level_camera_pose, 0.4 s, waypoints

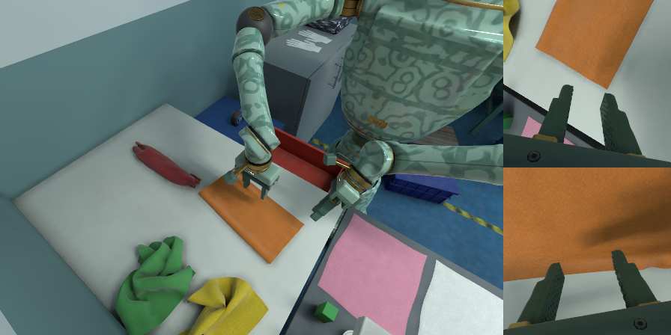R 32 562 350, 1 100 -1, -81 1 59, 51. L 196 550 273, -56 78 -29, 38 55 75, 30. Base. Camera 1405, 3 79 61, 100 -4 0
R508641337501600499419501559051 L549638318444578471538555575030 B500500500

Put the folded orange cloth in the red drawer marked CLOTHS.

R503645327500600501428499569051
